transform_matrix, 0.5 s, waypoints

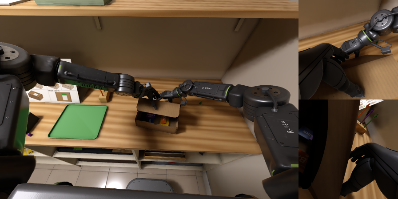R 579 -68 61, 3 13 -99, 24 96 14, 70, tips 12 -2 104, 18 80 105, 3 81 105, -11 81 102, -23 82 89. L 480 -17 200, -26 -58 -77, -97 16 20, 75, tips 13 5 104, 17 -83 106, 3 -83 105, -11 -83 102, -24 -83 89. Base. Head 3 50. Camera 132 4 631, 64 3 -77, 5 -100 0
right matrix: -0.970 0.241 0.026 0.579 0.243 0.961 0.134 -0.068 0.007 0.136 -0.991 0.061; gripper: 0.070; thumb: 0.012 -0.002 0.104; index: 0.018 0.080 0.105; middle: 0.003 0.081 0.105; ring: -0.011 0.081 0.102; little: -0.023 0.082 0.089
left matrix: -0.011 -0.967 -0.255 0.480 -0.798 0.163 -0.581 -0.017 0.603 0.197 -0.773 0.200; gripper: 0.075; thumb: 0.013 0.005 0.104; index: 0.017 -0.083 0.106; middle: 0.003 -0.083 0.105; ring: -0.011 -0.083 0.102; little: -0.024 -0.083 0.089
base: 0.000 0.000 0.000
head: 0.053 0.872

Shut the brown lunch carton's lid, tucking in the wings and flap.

right matrix: -0.970 0.242 0.026 0.579 0.243 0.961 0.133 -0.068 0.007 0.135 -0.991 0.061; thumb: 0.013 -0.002 0.104; little: -0.023 0.081 0.090
left matrix: -0.154 -0.985 -0.074 0.475 -0.774 0.167 -0.611 -0.015 0.614 -0.037 -0.788 0.167; thumb: 0.012 0.004 0.104; index: 0.017 -0.084 0.106; middle: 0.003 -0.082 0.105; ring: -0.010 -0.083 0.102; little: -0.023 -0.083 0.089
